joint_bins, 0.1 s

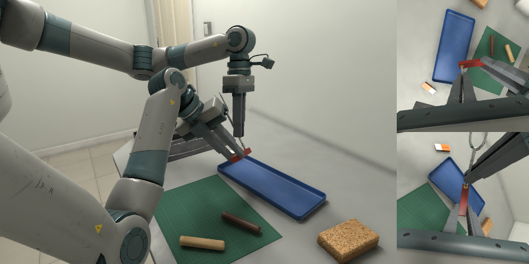R joints 25 -6 -46 108 -18 -107 164, 599 32 130, 61 -10 -79, 63 -55 55, 21. L joints 61 23 -58 83 -107 99 1, 648 102 155, -11 -20 -97, -75 -62 22, 5. Torso joints 806. Camera 320 -512 476, 29 86 -41, 94 -34 -6

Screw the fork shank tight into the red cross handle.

128 128 128 128 128 128 128 0 126 125 137 112 139 132 147 31 128
